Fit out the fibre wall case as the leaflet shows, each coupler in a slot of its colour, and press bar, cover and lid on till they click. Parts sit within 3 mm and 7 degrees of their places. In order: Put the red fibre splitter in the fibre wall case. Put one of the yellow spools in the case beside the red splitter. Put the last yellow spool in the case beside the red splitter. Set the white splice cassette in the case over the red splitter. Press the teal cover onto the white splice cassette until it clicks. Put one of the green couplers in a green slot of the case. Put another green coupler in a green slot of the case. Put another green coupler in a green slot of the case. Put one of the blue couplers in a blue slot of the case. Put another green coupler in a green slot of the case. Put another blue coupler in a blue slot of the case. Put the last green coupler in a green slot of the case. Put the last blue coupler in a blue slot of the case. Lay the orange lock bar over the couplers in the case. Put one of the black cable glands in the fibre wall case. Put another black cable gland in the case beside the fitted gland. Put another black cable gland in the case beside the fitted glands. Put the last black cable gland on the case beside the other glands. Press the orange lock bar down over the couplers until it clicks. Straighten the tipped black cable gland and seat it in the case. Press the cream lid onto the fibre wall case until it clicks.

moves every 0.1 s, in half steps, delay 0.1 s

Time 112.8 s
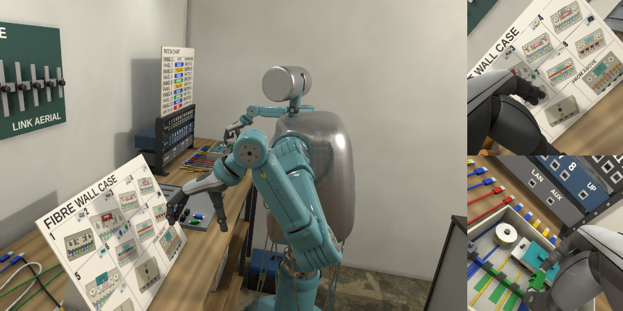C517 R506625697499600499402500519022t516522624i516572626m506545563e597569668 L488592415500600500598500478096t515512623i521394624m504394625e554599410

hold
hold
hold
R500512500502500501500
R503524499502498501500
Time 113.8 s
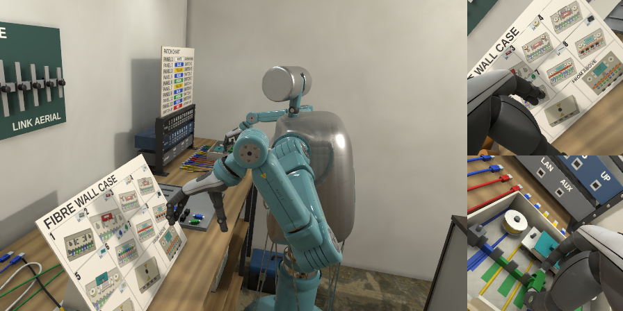C517 R507633697499600501402499518022t516522624i516572626m506545563e596569669 L488592415500600500598500478096t515512623i521394624m504394625e554599410

hold
hold
R500500500t500509499i500490498
Rt500503500i500497500
Rt500499500i500501500
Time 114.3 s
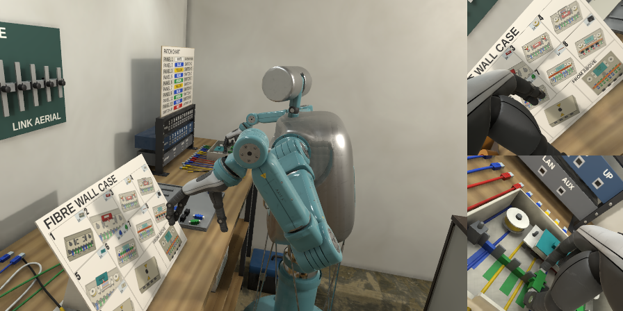C517 R506634697499600501402498518023t516521624i515573626m506545563e596569669 L488592415500600500598500478096t515512623i521394624m504394625e554599410

Rt500499500i501501500
Rt500498500i500502500
Rt500498500i500502500
Rt500497500i500503500
Rt500498500m500499503
Rm500499506
Rt499499500
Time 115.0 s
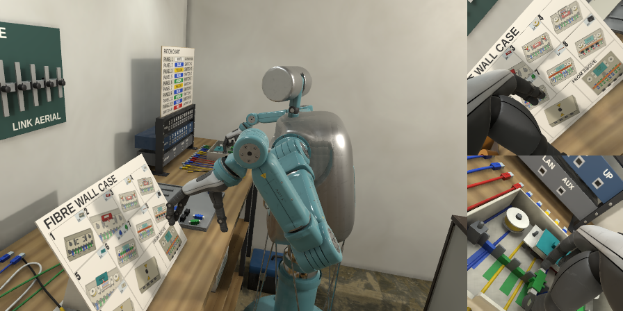C517 R507634697499600501402498518028t516518624i516577626m506545564e596569669 L488592415500600500598500478096t515512623i521394624m504394625e554599410

R500496500t499498500i499502500m500500506
R500476500t499497500m500500505
R497454496m500499505
R492438476
R485436451e511500497
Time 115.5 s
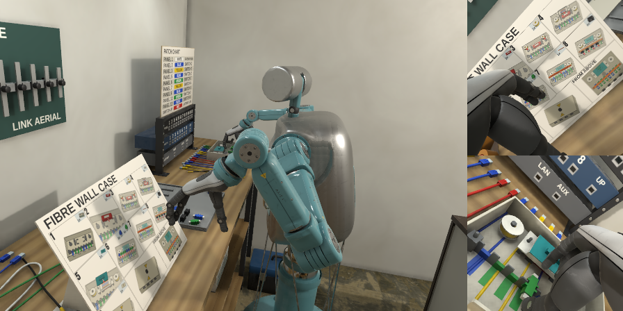C517 R506626695498600501402498518031t515515624i515579626m506543574e597568668 L488592415500600500598500478096t515512623i521394624m504394625e554599410

R476450424498500499500e503504499
R468468406
R465484398
R464490396
R465494394
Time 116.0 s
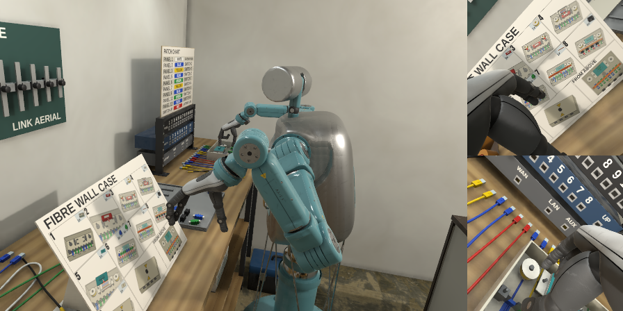C517 R499618675499600501402499518031t515515624i515579626m506543574e596568668 L488592415500600500598500478096t515512623i521394624m504394625e554599410

R465498394
R465500394
R465500394
R465500394
R465500394
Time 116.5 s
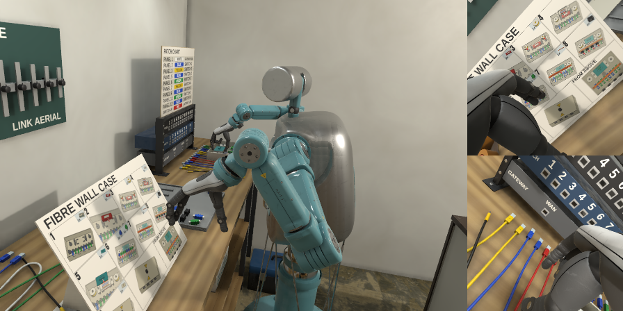C517 R489617644499600500402499518031t515515624i515579626m506543574e580570672 L488592415500600500598500478096t515512623i521394624m504394625e554599410

R468500393e402504501
R471500392
R473498391
R478500391
R482500391
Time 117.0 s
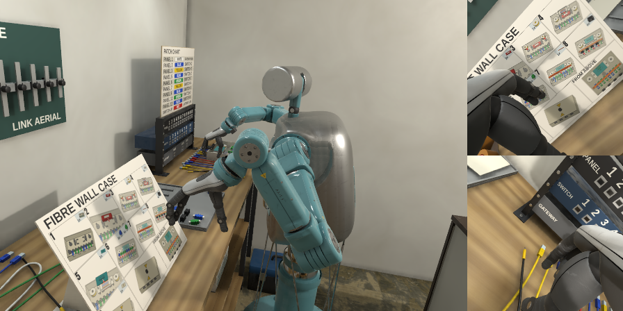C517 R482617615499600500402499518031t515515624i515579626m506543574e552572669 L488592415500600500598500478096t515512623i521394624m504394625e554599410

R488500390
R495500389501500498500e386500443
R502502388e390496434
R510500390e398498424
R520502393498500499500e408504418
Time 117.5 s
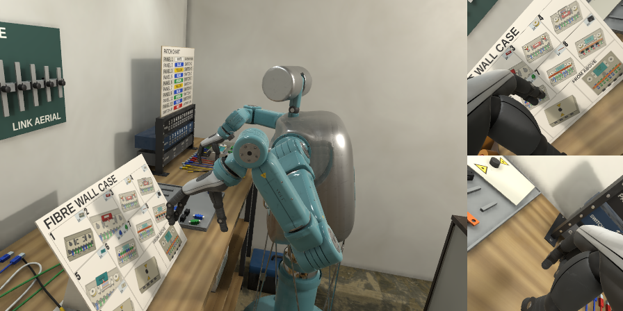C517 R481617586499600501402499518031t515515624i515579626m506543574e523573653 L488592415500600500598500478096t515512623i521394624m504394625e554599410

R526508394e415504408
R527516397e424486404
R523530413e441472410
R518542435e459486427
R510546463e478512457
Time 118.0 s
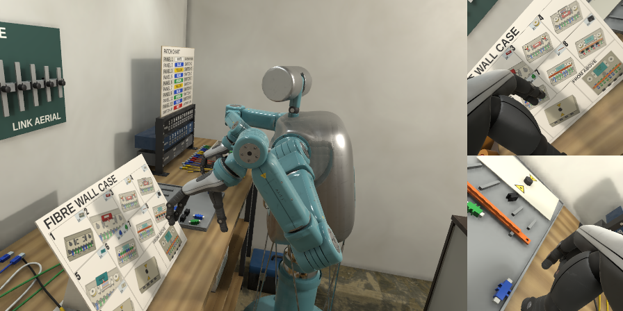C517 R487622564500600500402499518031t515515624i515579626m506543574e507570634 L488592415500600500598500478096t515512623i521394624m504394625e554599410

R505544482e491524479
R502528496
R500510500
hold
hold
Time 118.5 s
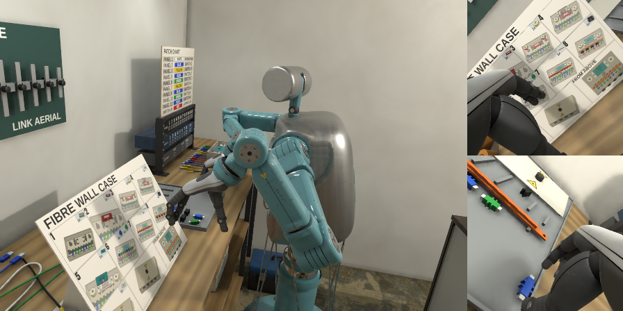C517 R488629560500600500402500518031t515515624i515579626m506543574e504573628 L488592415500600500598500478096t515512623i521394624m504394625e554599410

R500518500
R500534500
R500538500
R500530500
R500516500
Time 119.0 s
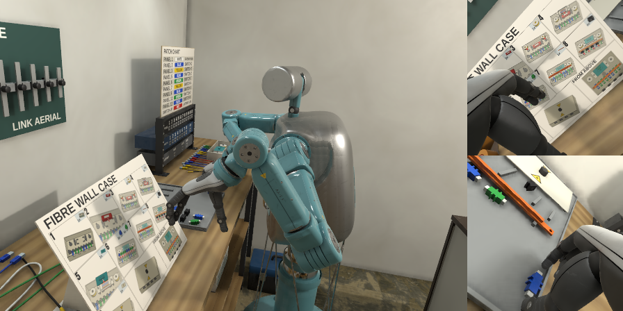C517 R488635560500600500402500518031t515515624i515579626m506543574e504577628 L488592415500600500598500478096t515512623i521394624m504394625e554599410

R500506500
hold
Rt500503500i500496500
Rt500506500i500494500
hold
Rt500505500i501493500
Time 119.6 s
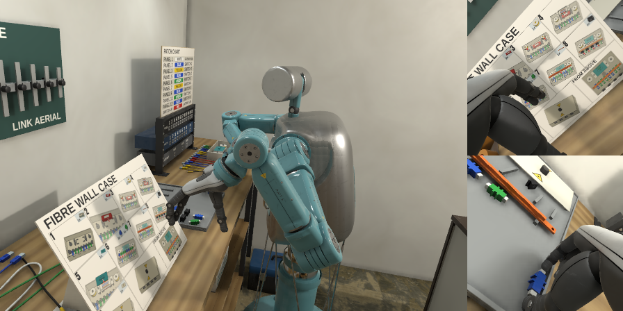C517 R488636560499600500402499518026t515519624i514575626m506543574e504578628 L488592415500600500598500478096t515512623i521394624m504394625e554599410

Rt500504500i501493500
Rt500504500i501492499
Rt500502500i501495499
Rt500507499i501491498m500500498
Rt501512497i502487497m500500497
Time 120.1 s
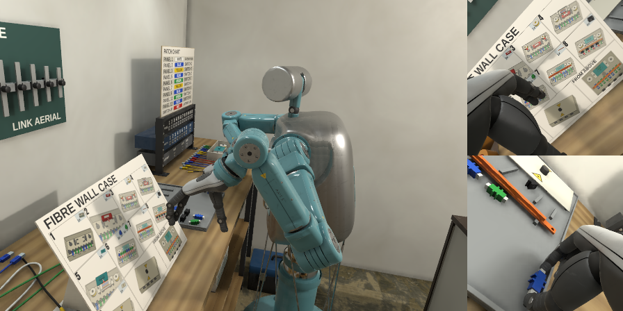C517 R488636560499600500402499518022t515521625i515572626m507543574e504578628 L488592415500600500598500478096t515512623i521394624m504394625e554599410

Rt501513497i501486497m500500497
Rt501514497i501486497m500500497
Rm500500497
Ri502486497m500500497
hold
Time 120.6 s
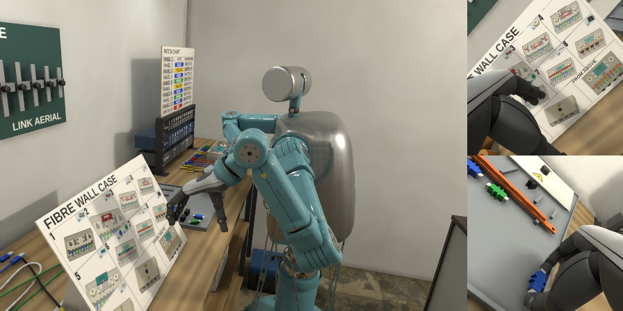C517 R488636560499600500402499518021t515522624i515571625m507543569e504578628 L488592415500600500598500478096t515512623i521394624m504394625e554599410

Rt501513498m500500497
hold
R500488500m500500497
R500466500
R497440510e502458513
R495424527t501514497m500501498e513446532
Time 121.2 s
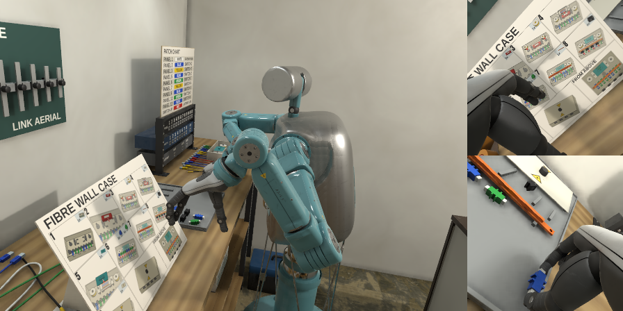C517 R488632560500600500402500518021t515521624i515571625m507543565e504574629 L488592415500600500598500478096t515512623i521394624m504394625e554599410

R488428553e531450557
R481446580e554464582
R476466598e573478597
R477482605e585492596
R479492609e593500589
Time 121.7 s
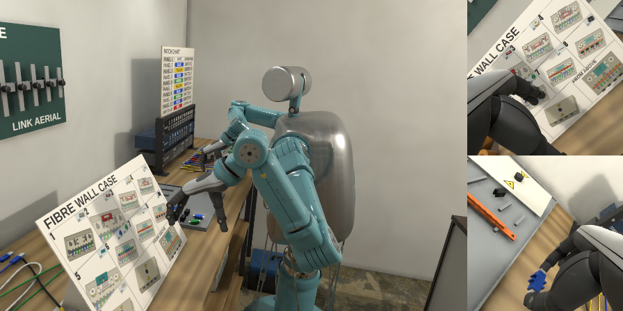C517 R484617579500600500402500518021t515521624i515571625m507544563e519566650 L488592415500600500598500478096t515512623i521394624m504394625e554599410

R483498611e600504581
R492500611e605506571
R498500612e607506558
R505502611e610508548
R512502610e611508538
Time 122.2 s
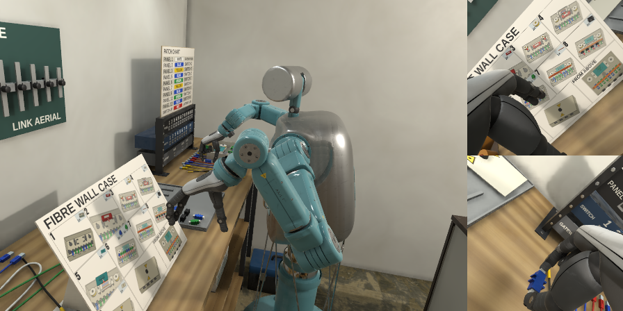C517 R481617605500600500402500518021t515521624i515571625m507544563e541567665 L488592415500600500598500478096t515512623i521394624m504394625e554599410

R518500609
R521500610
R524500610
R528500607
R530500606
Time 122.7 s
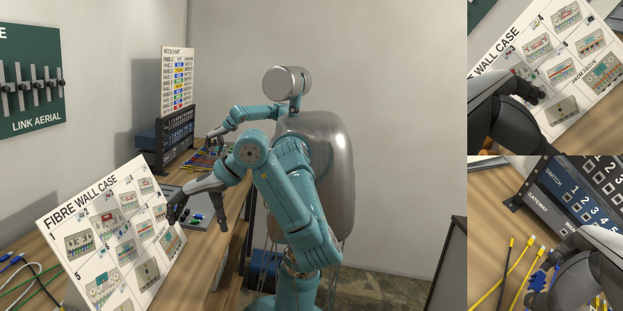C517 R485617634500600500402500518021t515521624i515571625m507544563e570569672 L488592415500600500598500478096t515512623i521394624m504394625e554599410

R532500607
R535500606
R535500606
R533500605e546506490
R533500605e533506493
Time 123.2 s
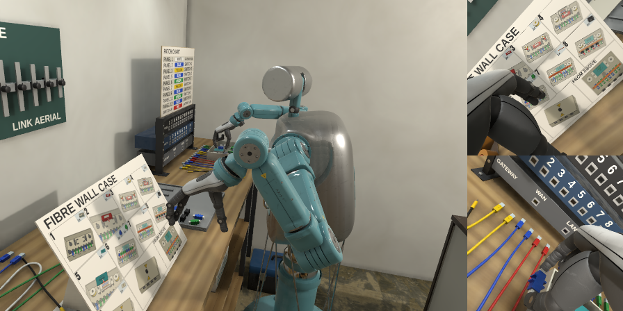C517 R494617662500600500402500518021t515521624i515571625m507544563e589570670 L488592415500600500598500478096t515512623i521394624m504394625e554599410

R532502607e525508495
R534502608
R533506605t502514497m500501500
R532510603
R530514597500500500500
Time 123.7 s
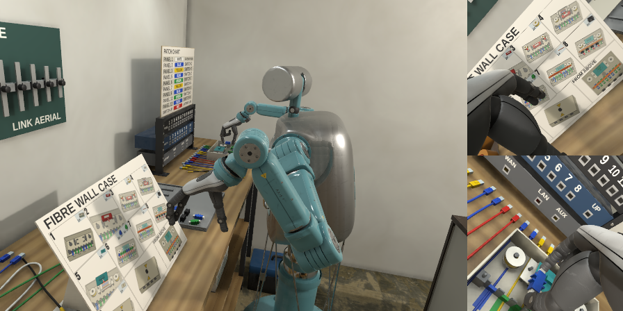C517 R503618692500600499402500518022t516521624i515571625m507545563e595571669 L488592415500600500598500478096t515512623i521394624m504394625e554599410

R528518585
R520526565
R513534540
R506528519
R503514506
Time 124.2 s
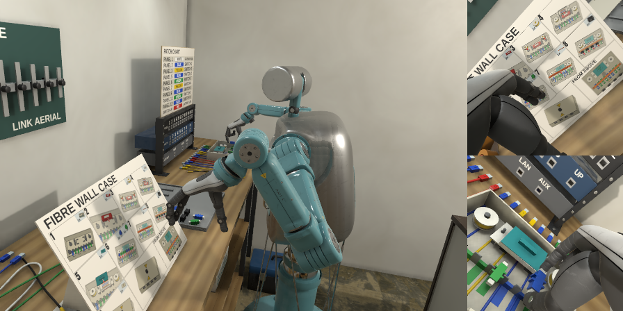C517 R508623709500600499402500518022t516521624i515571625m507545563e593571670 L488592415500600500598500478096t515512623i521394624m504394625e554599410

R501504503
hold
hold
R500512500
R500524500
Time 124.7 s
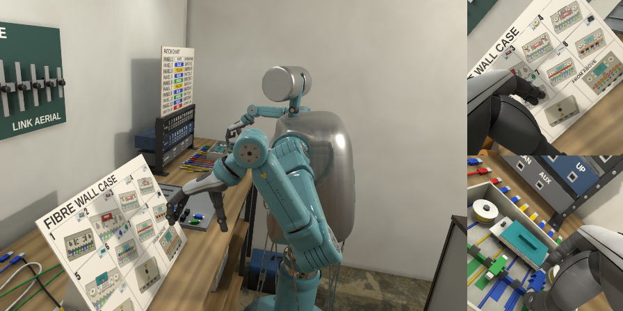C517 R509625710500600499402500518022t516521624i515571625m507545563e592571670 L488592415500600500598500478096t515512623i521394624m504394625e554599410

R500530500501498498500
R500528500
R500526500
R500524500
R500514500
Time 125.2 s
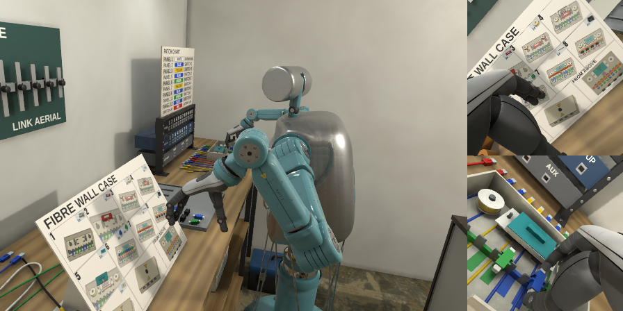C517 R509633710501600500401501517022t516522624i515571625m507545563e591571670 L488592415500600500598500478096t515512623i521394624m504394625e554599410

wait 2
Rt501510498i501490498
Rt500503500i500497500
Rt500499500i500501500
Rt500499500i500501500
Rt500498500i500502500
Rt500498500i500502500
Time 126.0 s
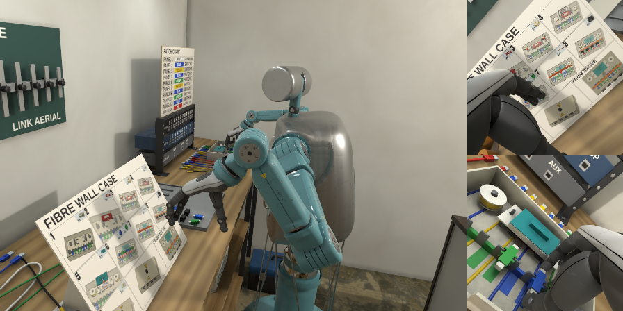C517 R509634710500600500401500517025t516519625i515573626m507545563e591571670 L488592415500600500598500478096t515512623i521394624m504394625e554599410

Rt500496500i500504500
Rt500497500i500503500m500499503
Rt499499500m500499506
hold
R500496500t499499500i500502500m500500506
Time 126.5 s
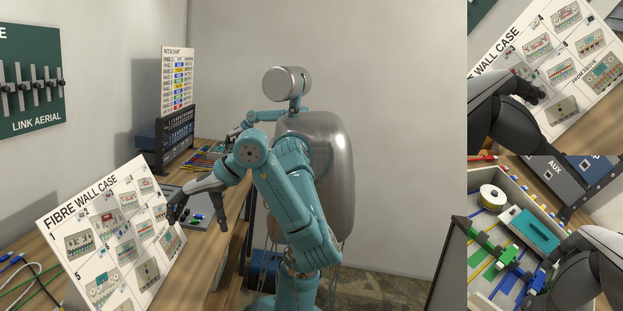C517 R509634710500600500401500517029t515516625i515577626m507544568e591571670 L488592415500600500598500478096t515512623i521394624m504394625e554599410

R500476500t500498500m500500505
R499452497500498500500t500504500i500496500m500499505
R495430484500490500500t500508500i500489500
R489424465500482500500t500502500i500498500
R481444436500476500500t500508499i501494499m500500499
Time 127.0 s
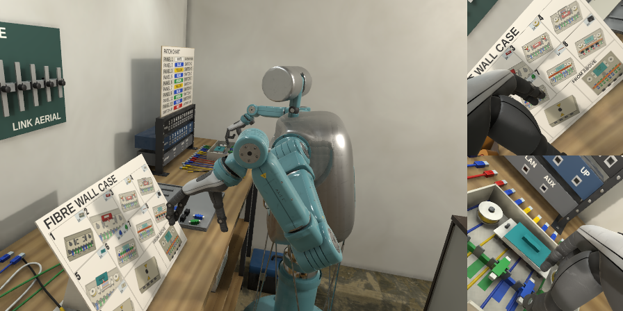C517 R508623708500600500401500513022t515521625i515571626m507543574e592571670 L488592415500600500598500478096t515512623i521394624m504394625e554599410

R477470411500472500500t500504500i500496500m500501500e510504498
R473490396500472500500t500504500i500495500e507506499
R471498392500472500500t499500500i500499500e502502501
R471500392498472499500t500507499i501493499m500500499e492498503
R471500392497472501500t500502500i500499500m499500500e487500504
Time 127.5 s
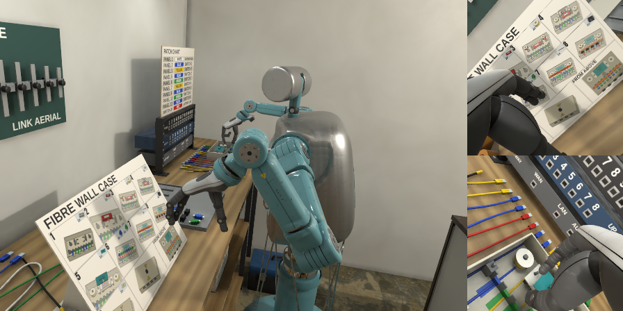C517 R502617684500600501401500488016t515525624i516567625m507544574e594571669 L488592415500600500598500478096t515512623i521394624m504394625e554599410

R471500392497472501500t500503499i500496499
R472500393498472499500t500499500i499503500m500500501
R472500393500472500500
R471500392500472500500
R471500392498472499500
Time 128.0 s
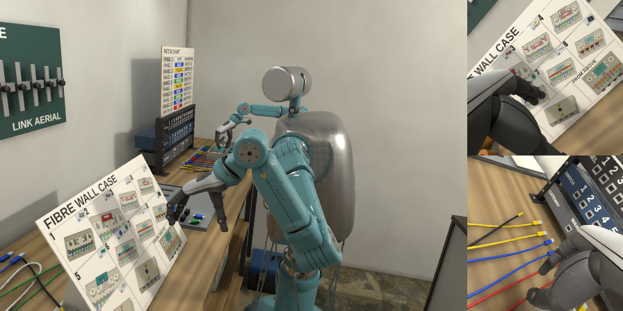C517 R494617653500600501408501461013t515528624i515567625m506544574e586570671 L488592415500600500598500478096t515512623i521394624m504394625e554599410

R472500393497472501500
R472500393499472502500
R472500393500472500500e430492504
R471500392498472499500e421486500
R470500394497472501500
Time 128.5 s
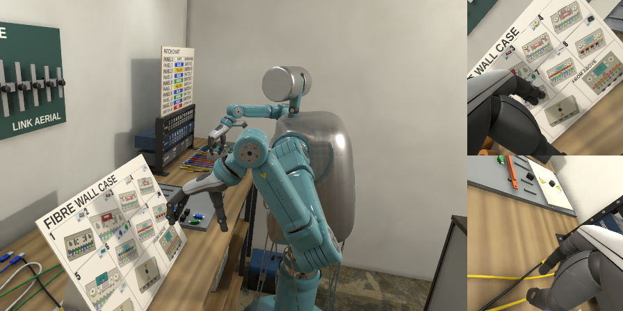C517 R487617627500600501419501441013t515528624i515567625m506544574e572569672 L488592415500600500598500478096t515512623i521394624m504394625e554599410

R471502395499472502500
R472500393500472500500
R472498393500472500500
R471500392499472502500e403490465
R471500392499472502500e406488460
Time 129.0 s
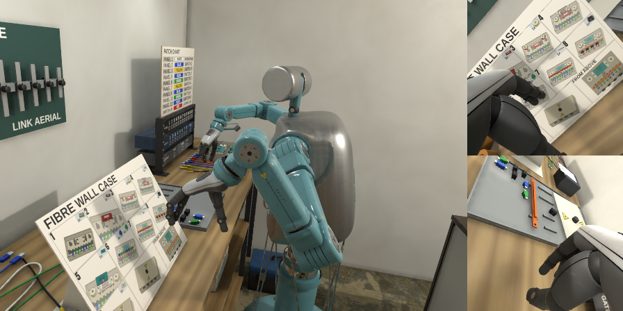C517 R480617599500600501437501423013t515528624i515567625m506544574e548567668 L488592415500600500598500478096t515512623i521394624m504394625e554599410

R472500393500474500500e406492451
R471500395498474499500e410500444
R472500393497472501500e413500434
R472500393499472502500e416500427
R471500392499472502500e422504421
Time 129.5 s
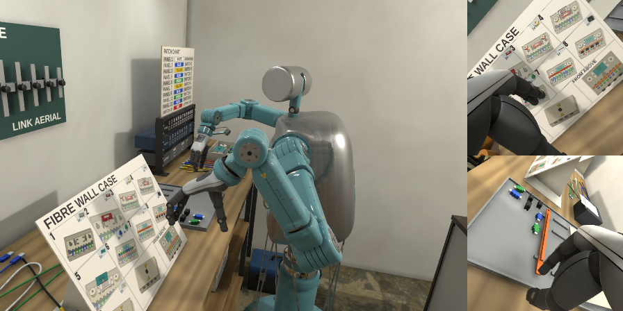C517 R472617568500600500460500408013t515528624i515567625m506544574e519565650 L488592415500600500598500478096t515512623i521394624m504394625e554599410

R471500392500472500500e429508416
R472500393500472500500e435508408
R473500396499474502500e444512405
R473504400499474502500e452516403
R477522414499476502500e464524413
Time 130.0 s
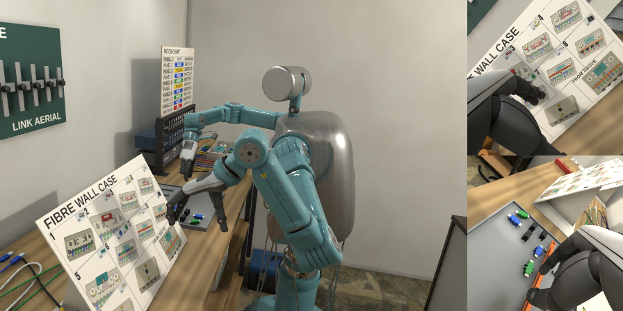C517 R465617543500600501482501402013t515528624i515567625m506544574e505567630 L488592415500600500598500478096t515512623i521394624m504394625e554599410

R483536433499480502500e474528428
R488544462499486502500
R494542486499490502500
R499528497
R500510500500498500500
